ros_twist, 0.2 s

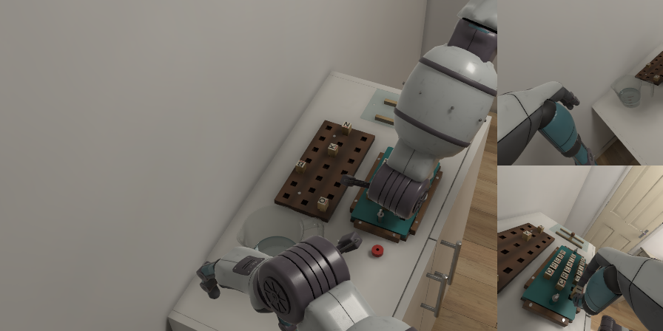R 543 106 68, 3 -7 -100, 15 -99 7, 3, tips 21 41 153, 24 75 154, 9 55 79. L 537 570 308, 0 1 -100, -100 0 0, 119, tips 22 14 152, 30 -130 154, 6 -130 154. Camera 138 923 1242, 48 -45 -75, -76 -64 -9

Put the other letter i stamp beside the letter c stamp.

right_twist: {linear: {x: -0.004, y: 0.005, z: -0.016}, angular: {x: 0.00, y: 0.00, z: 0.00}}
right_gripper: {position: 0.000}
right_thumb: {thumb_x: 0.000, thumb_y: 0.000, thumb_z: 0.000}
right_index: {index_x: 0.000, index_y: 0.000, index_z: 0.000}
right_middle: {middle_x: 0.000, middle_y: 0.000, middle_z: 0.000}
left_twist: {linear: {x: 0.000, y: 0.000, z: 0.000}, angular: {x: 0.00, y: 0.00, z: 0.00}}
left_gripper: {position: 0.119}
left_thumb: {thumb_x: 0.000, thumb_y: 0.000, thumb_z: 0.000}
left_index: {index_x: 0.000, index_y: 0.000, index_z: 0.000}
left_middle: {middle_x: 0.000, middle_y: 0.000, middle_z: 0.000}
